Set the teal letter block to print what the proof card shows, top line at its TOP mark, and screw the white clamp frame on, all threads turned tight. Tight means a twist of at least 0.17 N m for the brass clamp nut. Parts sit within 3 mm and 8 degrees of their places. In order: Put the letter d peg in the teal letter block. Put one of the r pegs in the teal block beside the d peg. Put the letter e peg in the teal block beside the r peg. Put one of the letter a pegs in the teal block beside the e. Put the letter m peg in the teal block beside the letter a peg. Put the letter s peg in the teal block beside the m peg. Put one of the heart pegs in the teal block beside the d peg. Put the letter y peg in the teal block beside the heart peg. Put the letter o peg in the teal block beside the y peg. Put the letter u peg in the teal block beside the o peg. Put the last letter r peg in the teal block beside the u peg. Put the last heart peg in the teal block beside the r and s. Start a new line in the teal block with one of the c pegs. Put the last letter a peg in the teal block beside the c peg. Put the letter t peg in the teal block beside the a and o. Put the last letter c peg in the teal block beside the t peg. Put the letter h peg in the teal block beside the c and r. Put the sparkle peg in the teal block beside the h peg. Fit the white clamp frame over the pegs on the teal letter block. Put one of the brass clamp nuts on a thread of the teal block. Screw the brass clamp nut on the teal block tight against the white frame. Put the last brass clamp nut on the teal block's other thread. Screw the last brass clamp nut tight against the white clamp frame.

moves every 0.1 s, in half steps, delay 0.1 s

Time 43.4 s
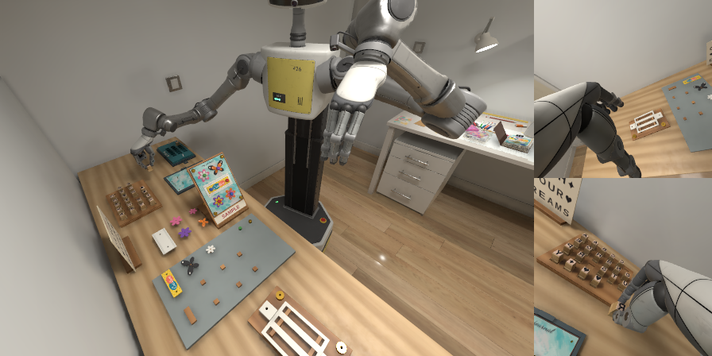C540 R351653475500600500423500436004t516536634i518564635m507548568r489546560e410625564 L536561351500600501554500584104t509510633i525388635m507387635r489387631e619564387

R515494607
R515496607
R515496607
R515496605
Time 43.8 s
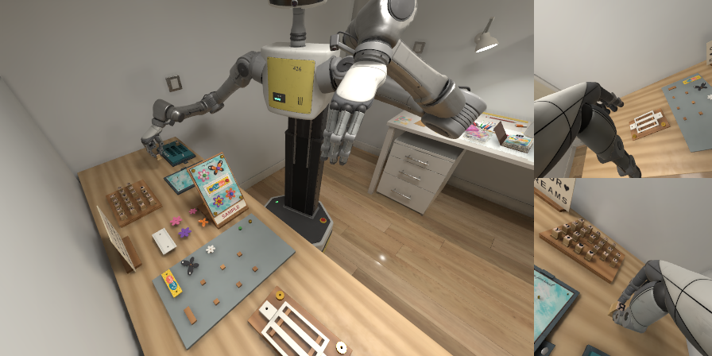C540 R354652498500600500423500436004t516536634i518564635m507548567r489546560e418621585 L536561351500600501554500584104t509510633i525388635m507387635r489387631e619564387

R515496605
R515496605
R515498607
R517500605
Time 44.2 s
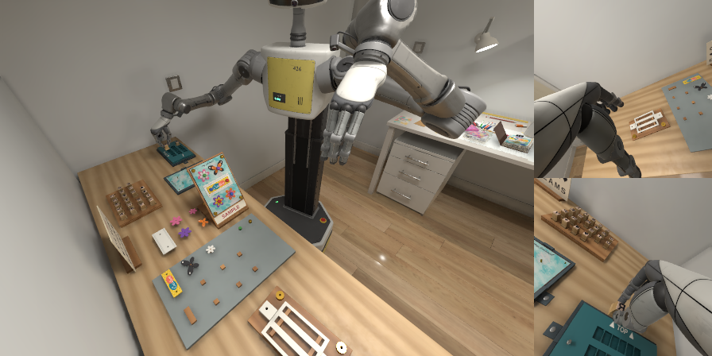C540 R357651521500600500423500436004t516536634i518564635m507548567r489546560e429616603 L536561351500600500554500584104t509510633i525388635m507387635r489387631e619564387

R515500605
R514502603
R513514591
R511526571
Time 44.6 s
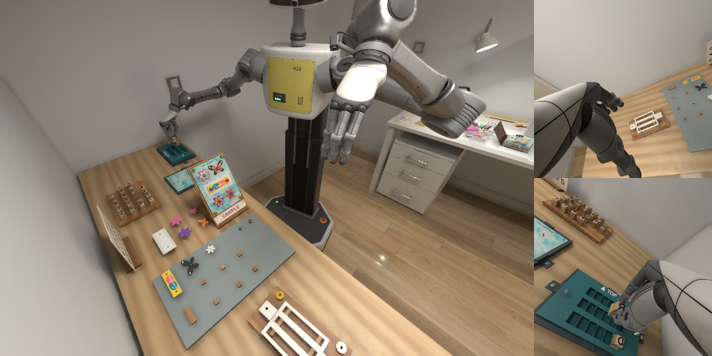C540 R360652543500600500423500436004t516536634i518564635m507548567r489546560e443609617 L536561351500600500554500584104t509510633i525388635m507387635r489387631e619564387

R506536542
R504542516
R502538501
R502530500
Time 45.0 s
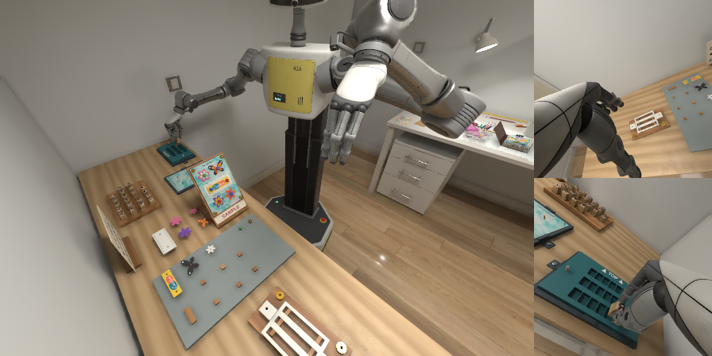C540 R361660551501600500423501436004t516536634i518564635m507548567r489546560e450610620 L536561351500600500554500584104t509510633i525388635m507387635r489387631e619564386

R502516500
hold
hold
hold
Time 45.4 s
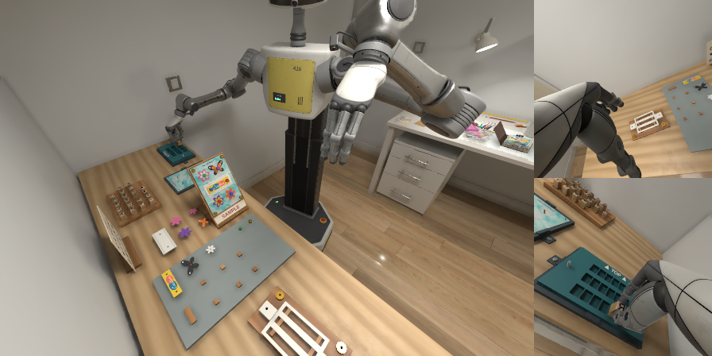C540 R361663551500600501423501436004t516536634i518564635m507548567r489546560e450612619 L536561351500600500554500584104t509510633i525388635m507387635r489387631e619564386

hold
hold
Rt503511497i501490497
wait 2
R500502500502504500500
R496506499502506500500
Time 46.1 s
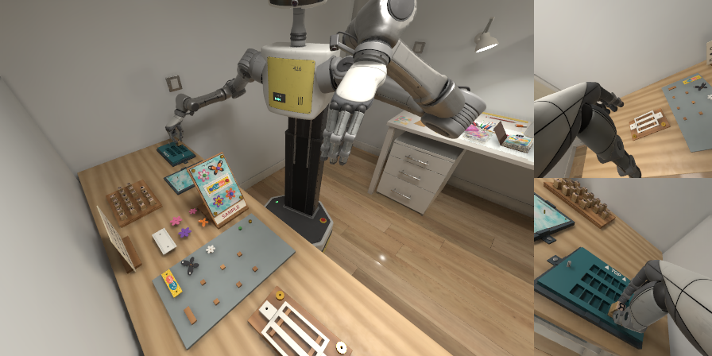C540 R361663551500600501423501436004t516536634i518565636m507548567r489546560e450612619 L536561351500600500554500584104t509510633i525388635m507387635r489387631e619564386

R494508499502504500500
R496506501
R500506500
R502504501
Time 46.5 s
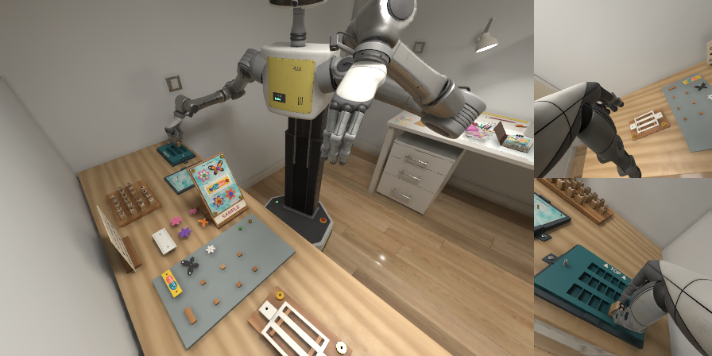C540 R360665550501600502421502438004t516536634i518565636m507548567r489546560e450613618 L536561351500600500554500584104t509510633i525388635m507387635r489387631e619564386

R502502501
hold
hold
hold
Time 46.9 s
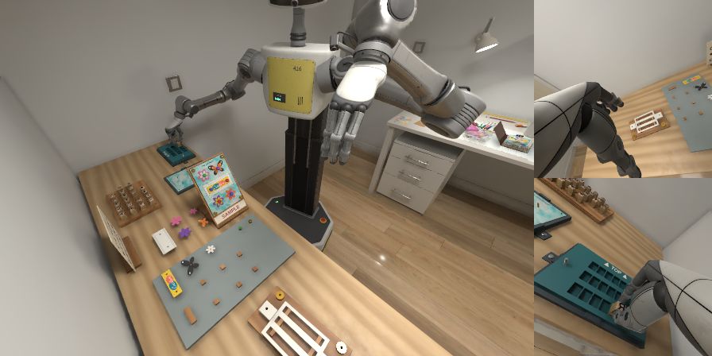C540 R360666550501600502421502438004t516536634i518565636m507548567r489546560e450614618 L536561351500600500554500584104t509510633i525388635m507387635r489387631e619564386

R500502502
R502506501t502508498i500492498
R502506501t501503499i500497499
Rt500499500i501500500
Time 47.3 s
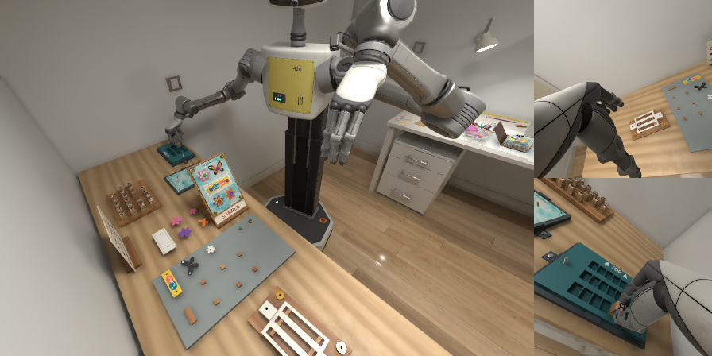C540 R360667550501600502421502438004t516536634i517565636m507548567r489546560e450614617 L536561351500600500554500584104t509510633i525388635m507387635r489387631e619564386

Ri501500500
R502500501t500499500i500501500
Rt500499500
R500492500t500497500i500503500
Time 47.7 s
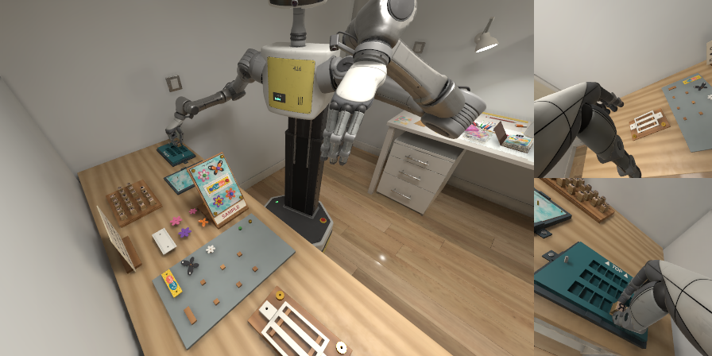C540 R360668550501600502421502438006t516535634i518566636m507548567r489546560e450615617 L536561351500600500554500584104t509510633i525388635m507387635r489387631e619564386

R501468496i500503500
R500448484m500500502r500499502
R498452449i499501500m500499506r500499505
R496468415m499500507r500499507
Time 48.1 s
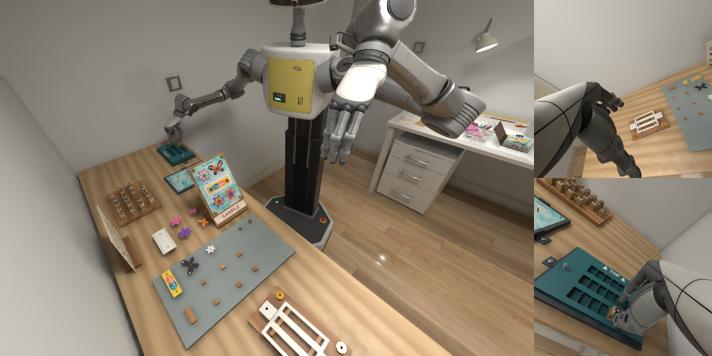C540 R360662549501600502421502438011t515532634i517569636m507548568r489546560e448612618 L536561351500600500554500584104t509510633i525388635m507387635r489387631e619564386

R493480395m499499505r500499506
R493488393498498500500m500500502r500499505
R493490395m500500502r500499504
R493490395m500500502r500499503
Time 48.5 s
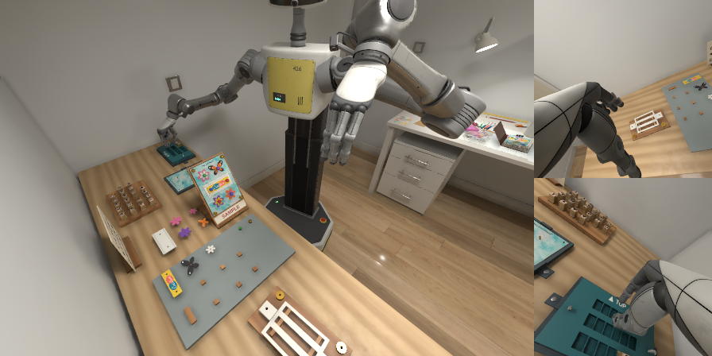C540 R359657528501600502422502438010t515532634i517570636m507547574r489544568e436617608 L536561351500600500554499584104t509510633i525388635m507387635r489387631e619564386

R495492394m500500502
R495494394m500500502
R495494392m500500502
R493494393498498500500m500500502
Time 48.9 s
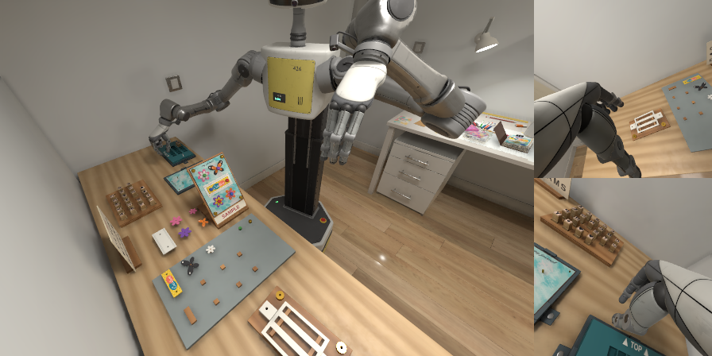C540 R357656504501600502422502438010t515532634i517570636m507547577r489543571e424623591 L536561351500600500554500584104t509510633i525388635m507387635r489387631e619564387

R493494395m500500502
R495494394m500500502
R495494394
R495494392
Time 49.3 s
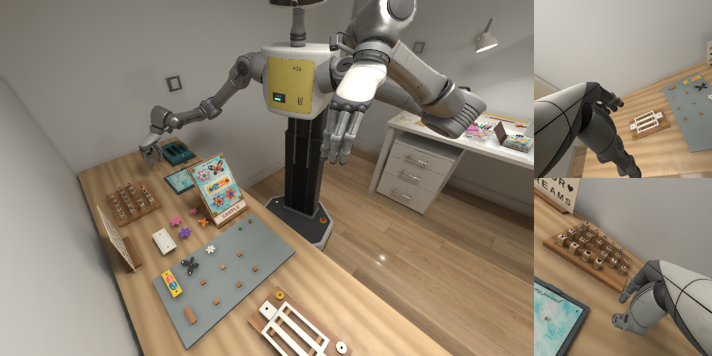C540 R355655480501600501422502437010t515532634i517570636m507547579r489543571e415626572 L536561351500600500554500584104t509510633i525388635m507387635r489387631e619564387

R495494394499498502500
R495496394
R493496395
R493498395
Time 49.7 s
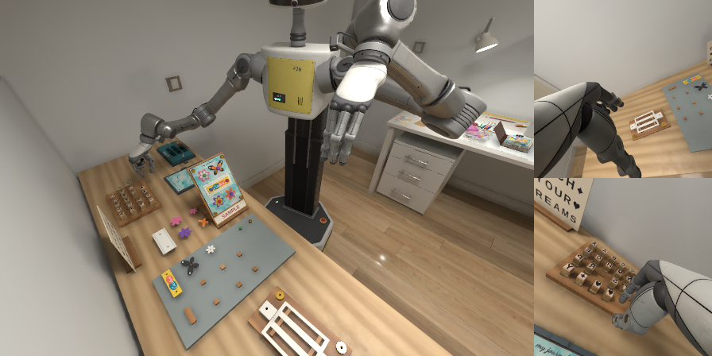C540 R354655457501600501423502437010t515532634i517570636m507547580r489543571e409627550 L536561351500600500554500584104t509510633i525388635m507387635r489387631e619564387

R495498394498498500500
R493498395
R494502399
R496508404
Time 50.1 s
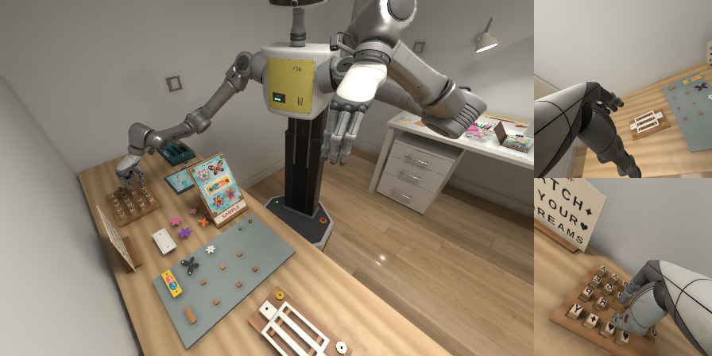C540 R352655433501600501423502436010t515532634i517570636m507547580r489543571e407625527 L536561351500600500554500584104t509510633i525388635m507387635r489387631e619564387

R496516423
R498526447
R498534476
R499536496
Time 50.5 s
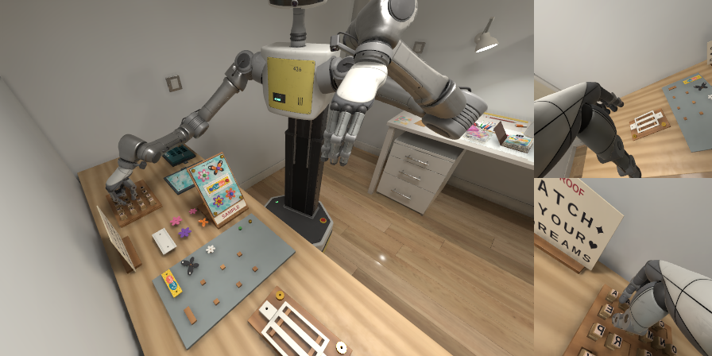C540 R351658415501600502423502436010t515532634i517570636m507547580r489543571e409621510 L536561351500600500554500584104t509510633i525388635m507387635r489387631e619564387

R501524504
hold
hold
hold
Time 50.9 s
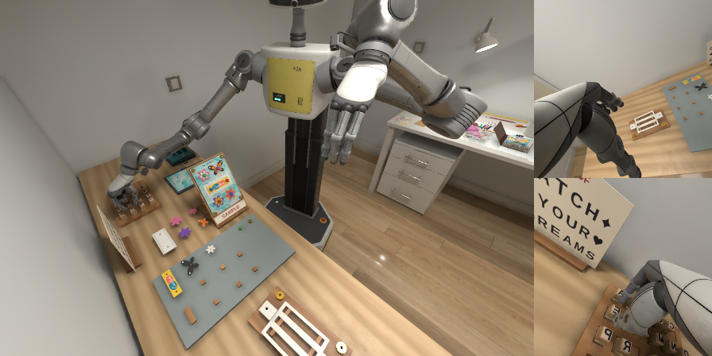C540 R351663414501600501423501436010t515532634i517570636m507547580r489543571e411623509 L536561351500600500554500584104t509510633i525388635m507387635r489387631e619564387

hold
hold
R499498504
hold
hold
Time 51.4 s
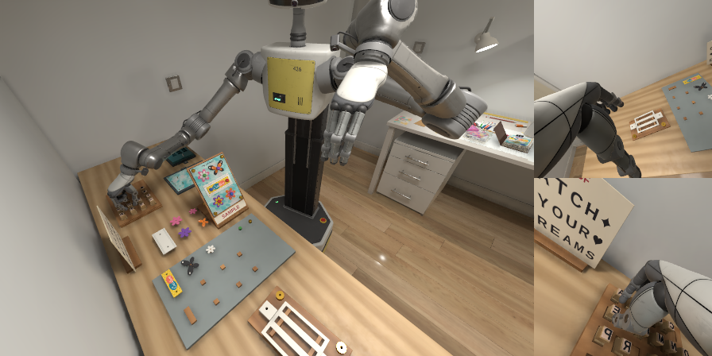C540 R351663414501600501423501436010t515532634i517570636m507547580r489543571e411623509 L536561351500600500554500584104t509510633i525388635m507387635r489387631e619564387

R501500504
hold
hold
R500506502
R502516500t500501500i500496499
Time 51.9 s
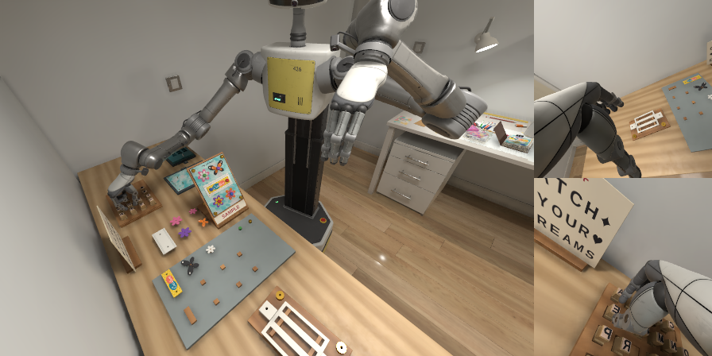C540 R351664415501600501423501436010t515532634i517570636m507547580r489543571e411623509 L536561351500600500554500584104t509510633i525388635m507387635r489387631e619564387

R502520500500502500500t501505500i501493499
R500518502
Rt501504500i500496500
R501502504t500502499i500498499
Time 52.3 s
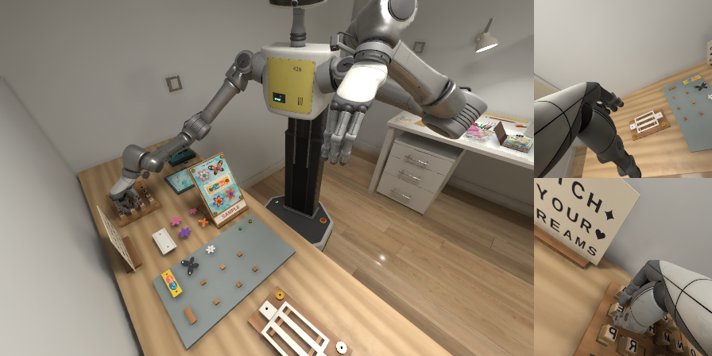C540 R351668414501600501423501437005t516535634i517565635m507547580r489543571e412624508 L536561351500600500554500584104t509510633i525388635m507387635r489387631e619564387

Rt500506498i500494498m500500499r500500499
Rt501510497i502490497m500500496r500500497
Rt501511497i502490497
R500496502t501511497i502489497m500500497r500500497
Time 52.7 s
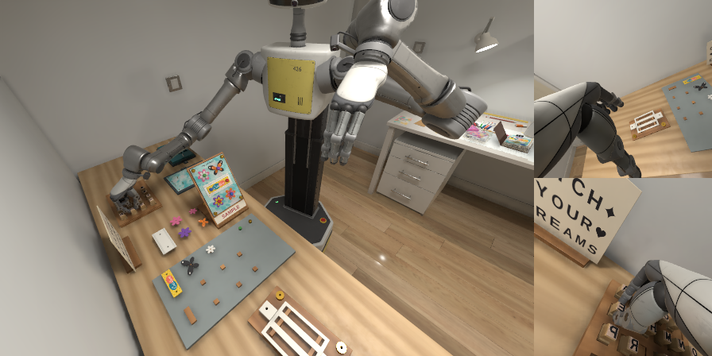C540 R351668414501600501423501437004t516535634i517564635m507547578r489544570e412624508 L536561351500600500554500584104t509510633i525388635m507387635r489387631e619564387

R500476502t501511497m500500497r500500497
R501454506t501511497m500500497r500500497
R502442526t501511497m500500497r500501497
R506444550t501511497m500500497r500501497
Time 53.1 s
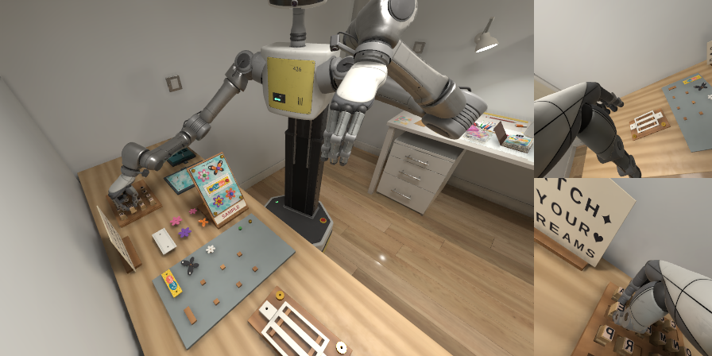C540 R351663414501600501423501437004t516535634i518564635m507547574r489544566e411623509 L536561351500600500554499584104t509510633i525388635m507387635r489387631e619564387

R508460578t501511497m500500497r500501497
R511476600
R512486610t501511497m500500497r500501498e495516600
R510492611e497510601
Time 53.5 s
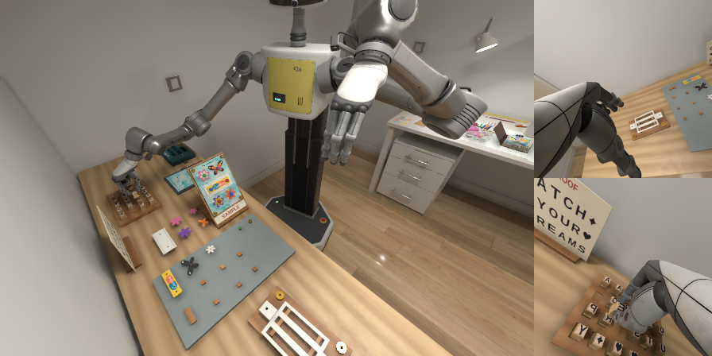C540 R353655430500600500423500437004t516536634i518564635m507547571r489545562e409626524 L536561351500600501554499584104t509510633i525388635m507387635r489387631e619564387

R512494610
R511494608t501511497m500501499r500501499
R512494610
R512494610
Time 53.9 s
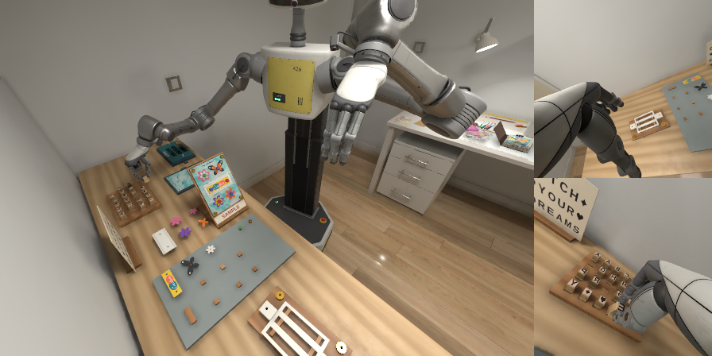C540 R355653453500600500423500437004t516536634i518564635m507548568r489546561e410628547 L536561351500600501554499584104t509510633i525388635m507387635r489387631e619564387

R512496610
R514496610
R512496612
R512496610
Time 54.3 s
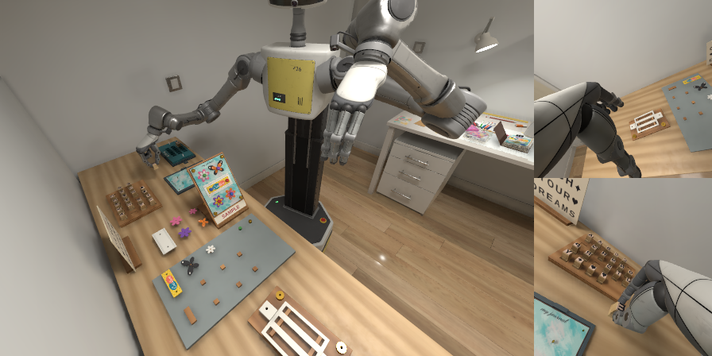C540 R358652477500600500423500437004t516536634i518564635m507548568r489546560e415627569 L536561351500600501554500584104t509510633i525388635m507387635r489387631e619564387

R512496610
R514498610
R513498608
R513498608
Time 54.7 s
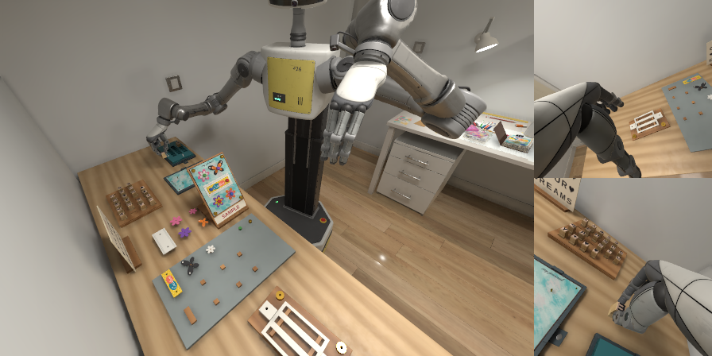C540 R360651501500600500423500437004t516536634i518564635m507548568r489546560e424623590 L536561351500600501554500584104t509510633i525388635m507387635r489387631e619564387

R512498610
R511498608500500500500
R513500608
R513504606
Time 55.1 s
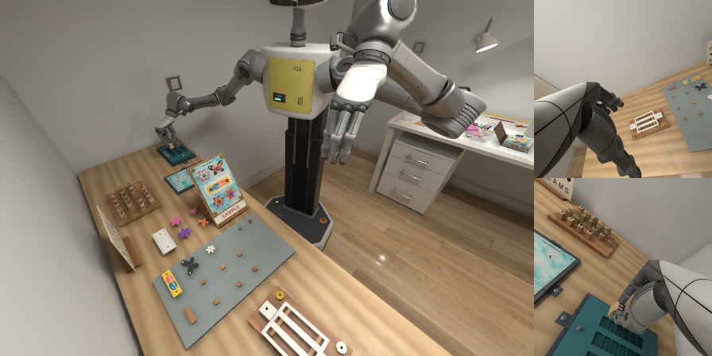C540 R362651524500600500423500436004t516536634i518564635m507548568r489546560e437618607 L536561351500600500554500584104t509510633i525388635m507387635r489387631e619564387

R511512596
R509522580
R507536546
R504544516
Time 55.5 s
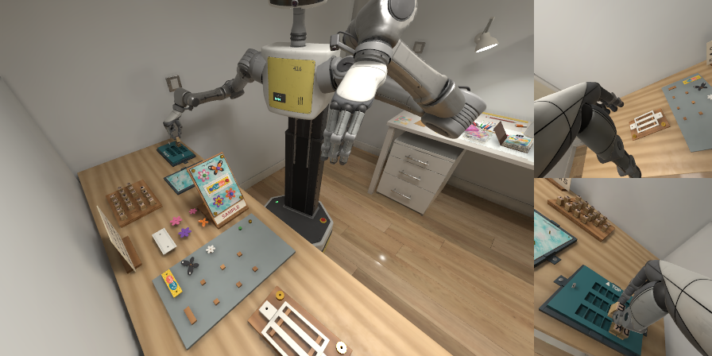C540 R364654545500600500423500436004t516536634i518564635m507548568r489546560e449612619 L536561351500600500554500584104t509510633i525388635m507387635r489387631e619564387

R500540502
R500530500
R502516501
hold
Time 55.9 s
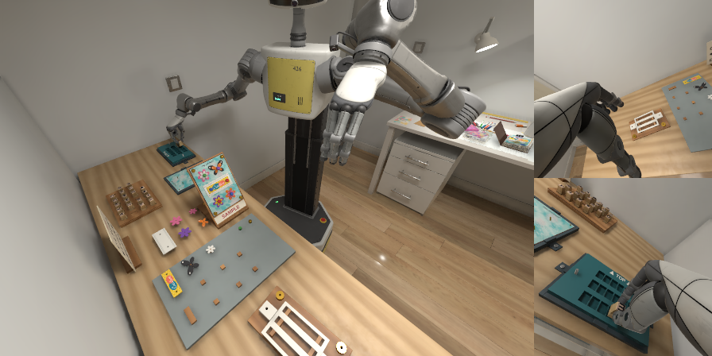C540 R364663547501600500423501436004t516536634i518564635m507548568r489546560e452615618 L536561351500600500554499584104t509510633i525388635m507387635r489387631e619564386

hold
hold
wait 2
R502498500
hold
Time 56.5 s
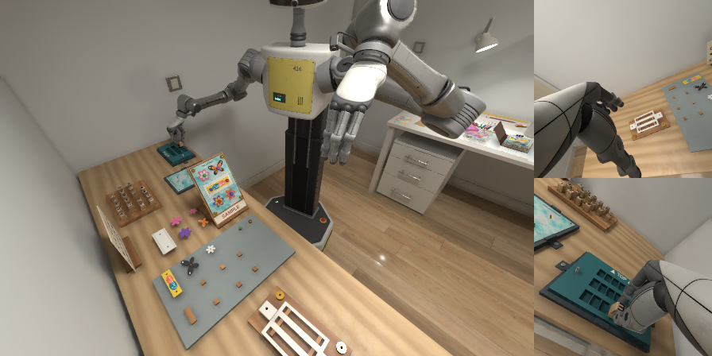C540 R365663547500600500423501436004t516536634i518564635m507548568r489546560e452616617 L536561351500600500554500584104t509510633i525388635m507387635r489387631e619564386

R502498500
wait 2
R499502502500502502500
R496508501500504502500
R496510501
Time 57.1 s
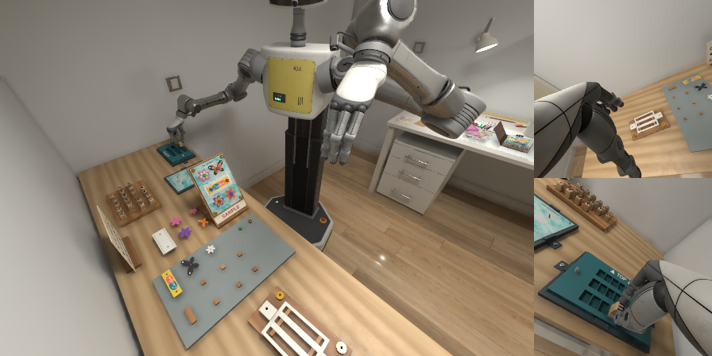C540 R364664547500600501422500437004t516536634i518564635m507548568r489546560e452616617 L536561351500600500554500584104t509510633i525388635m507387635r489387631e619564386

R496508501
R498506500
R500504502
R502502501
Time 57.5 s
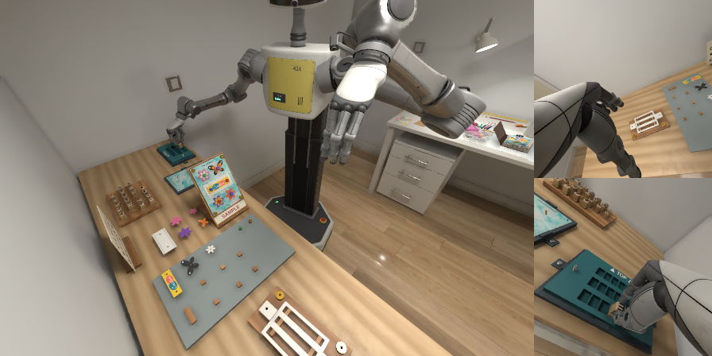C540 R363666547500600501422500438004t516536634i518564635m507548568r489546560e452618616 L536561351500600500554500584104t509510633i525388635m507387635r489387631e619564386

hold
hold
hold
R502502501
R502506501t501508498i501492497
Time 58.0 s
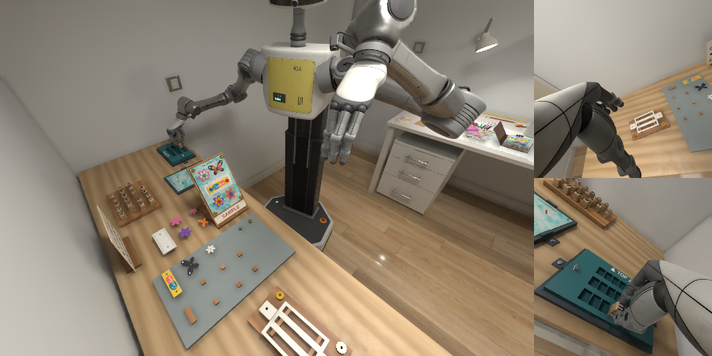C540 R364666547500600501422500438004t516536634i518564635m507548568r489546560e453618616 L536561351500600500554500584104t509510633i525388635m507387635r489387631e619564386

R500506500t500503499i500497499
Rt500499500i500501500
R502500501
Rt500499500i500501500
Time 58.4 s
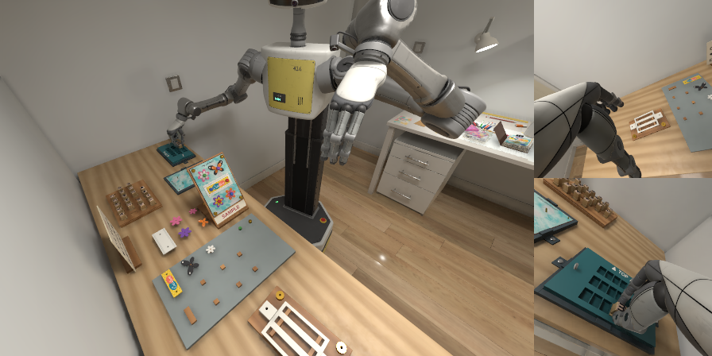C540 R363667546500600501422500438006t516535634i517565636m507548568r489546560e453619615 L536561351500600500554500584104t509510633i525388635m507387635r489387631e619564386

Ri500501500
R500492500t500497500i500503500
R499470496
R499448486i500503500m500500502r500499503
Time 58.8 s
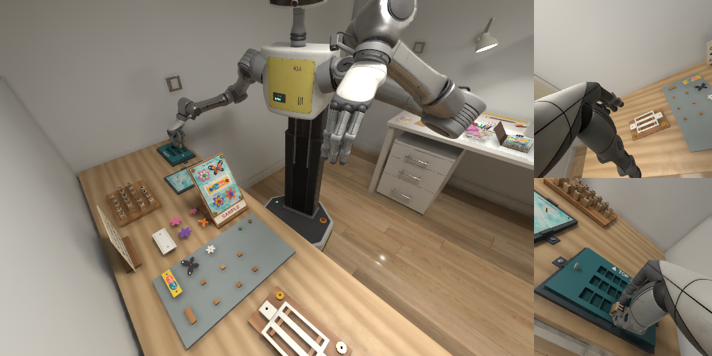C540 R364667546500600501422500438008t516533634i518567636m507548568r489546560e453618616 L536561351500600500554500584104t509510633i525388635m507387635r489387631e619564386

R493452452i499502500m500497505r500498506
R484468417t500501500i499500500m500498508r500497507
R480482400i499500500m500500508r500498507
R477488394m499501505
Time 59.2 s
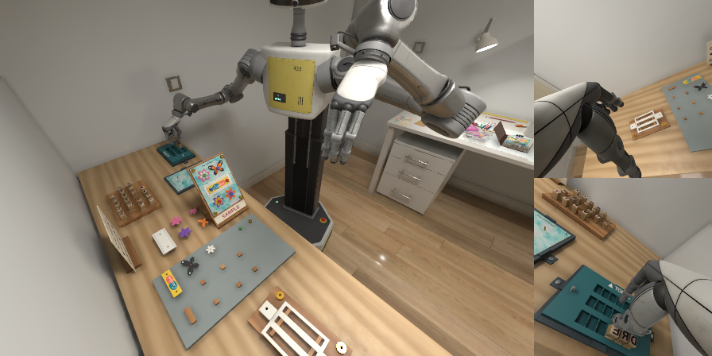C540 R362658536500600501422500438010t515531634i517570636m507546573r489544566e444618612 L536561351500600500554500584104t509510633i525388635m507387635r489387631e619564386

R479490396m499501504r500500503
R482490397498498500500
R482490397m500500502
R482492397r500500501
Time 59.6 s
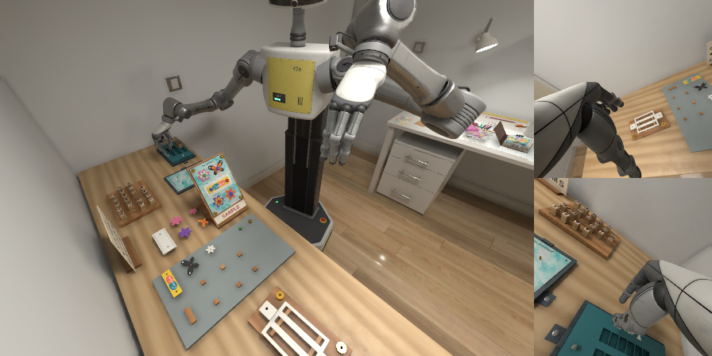C540 R357657513500600501422500438010t516532634i517570636m506547579r489543571e430623597 L536561351500600500554500584104t509510633i525388635m507387635r489387631e619564386

R481494395
R481494395500498500500
R479494396
R480494398
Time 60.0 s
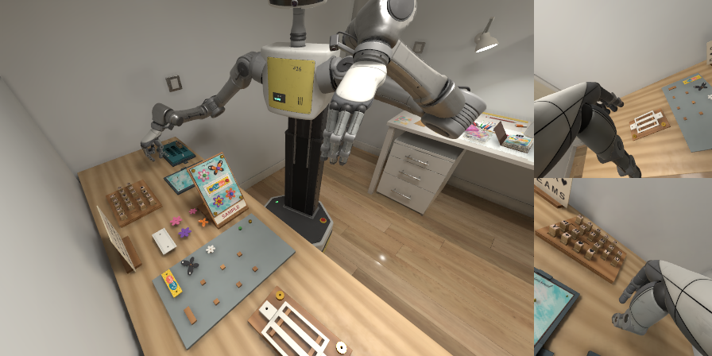C540 R352656490501600501422501437010t516532634i517570636m507547580r489543571e418626578 L536561351500600500554500584104t509510633i525388635m507387635r489387631e619564387

R482494397
R482494397
R482496397
R482496397499498502500
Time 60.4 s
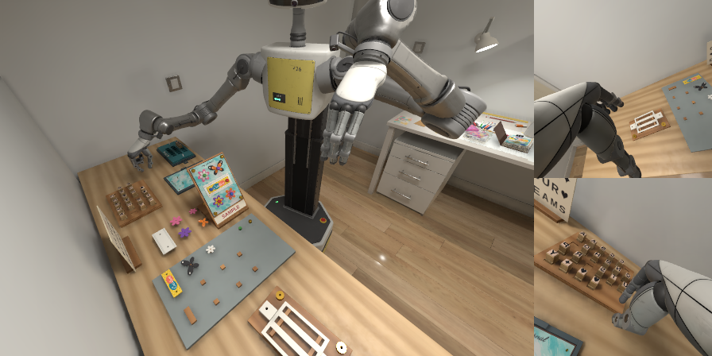C540 R348655467501600501423501437010t516532634i517570636m507547580r489543571e410627556 L536561351500600500554500584104t509510633i525388635m507387635r489387631e619564387

R479496396
R479498396
R482500397
R482500397
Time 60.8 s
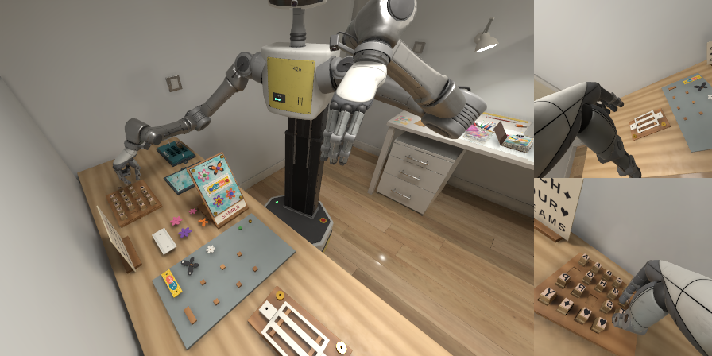C540 R343655444501600501423501436010t516532634i517570636m507547580r489543572e406624534 L536561351500600500554500584104t509510633i525388635m507387635r489387631e619564387

R482502399
R484506405498498500500
R487516427
R490526451
